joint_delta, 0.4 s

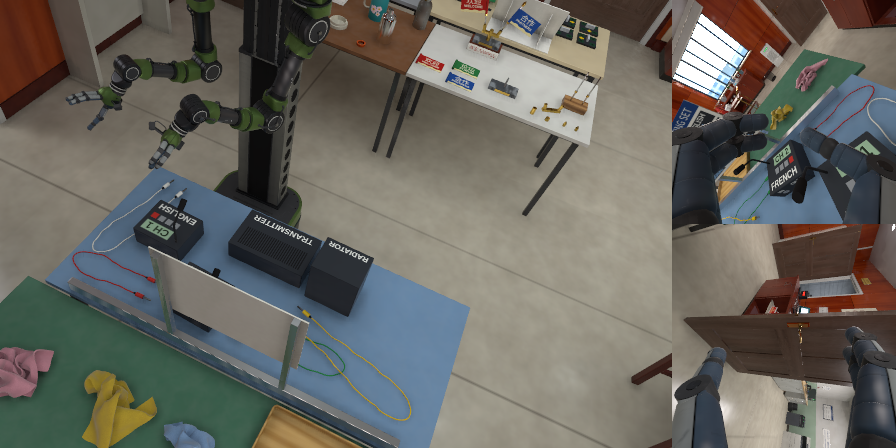R joints 25 -10 125 0 -80 0, 529 -430 287, 88 -41 -26, 24 -11 97, 126, tips 0 -75 146, 12 74 147, -12 74 147. L joints -26 17 108 6 -83 46, 677 -21 369, 95 -3 -32, -28 -56 -78, 31, tips 0 24 129, 12 -23 130, -12 -24 131. Torso joints 738. Base. Camera 1566 795 1631, -61 -12 -78, -39 91 16

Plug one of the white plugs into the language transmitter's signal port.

Rt500500500i500500500m500500500 L469490473527450664500t500500499i500500500m500500500 B500500500
